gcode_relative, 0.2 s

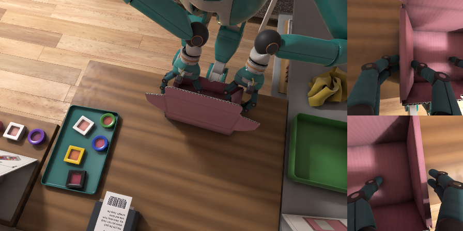R 442 60 23, 38 -2 -92, 9 -99 6, 99, tips 0 -59 146, 12 58 147, -12 58 147. L 403 253 40, 46 -2 -89, 13 -99 8, 22, tips 0 21 145, 12 -19 146, -12 -18 146. Base. Camera 822 241 817, -34 -19 -92, -46 89 -1

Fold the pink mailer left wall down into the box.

T1 G91 G1 X0.0 Y0.0 Z0.0 A0.0 B0.0 C0.0 S106.0
T1 M100 (thumb) 0.0 -1.3 0.7
T2 G91 G1 X0.0 Y0.0 Z0.0 A0.0 B0.0 C0.0 S11.6
T2 M100 (thumb) 0.0 -6.0 -3.2
T2 M100 (index) 0.0 2.9 -1.8
T2 M100 (middle) 0.0 1.2 -1.0
